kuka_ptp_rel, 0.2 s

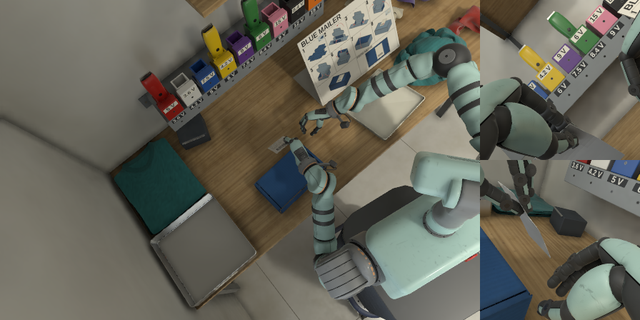R joints 98 42 -110 93 27 1 104, 509 36 124, -18 46 -87, 75 64 19, 15, tips 13 26 105, 18 53 105, 4 53 105. L joints 9 2 -24 129 -17 -67 46, 492 124 180, 71 5 -71, -71 -2 -71, 0, tips 13 -34 104, 19 -42 105, 3 -43 105. Torso joints 258. Base. Camera 76 318 1268, 39 -1 -92, -48 -85 -19

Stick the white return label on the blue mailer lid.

R: PTP_REL {A1 0.15, A2 -1.17, A3 -1.03, A4 -2.45, A5 -0.15, A6 2.14, A7 -0.07}
R: GRIP(14.5)
L: PTP_REL {A1 0.97, A2 0.03, A3 0.72, A4 -1.62, A5 0.53, A6 0.37, A7 0.12}
SET_base({forward -40.6, left -9.2, turn_left 3.73})
